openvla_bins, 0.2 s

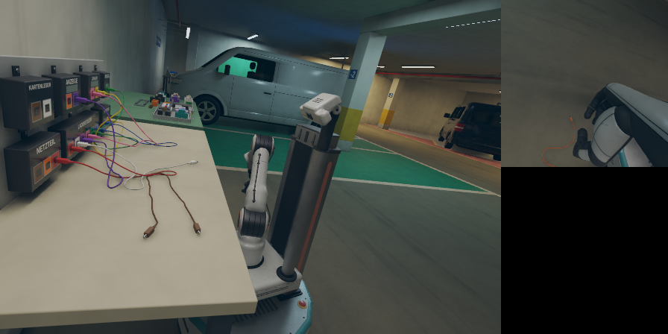R -14 203 1775, -54 74 40, 81 58 1, 13, tips 24 43 155, 24 93 157, 9 62 105, -14 57 94, -30 55 85. Base. Camera 1210, 18 -93 -31

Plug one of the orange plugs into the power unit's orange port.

124 170 139 114 165 123 24 128 128 128 128 128 128 128 128 128 128 128 128 128 128 128 128 128 128
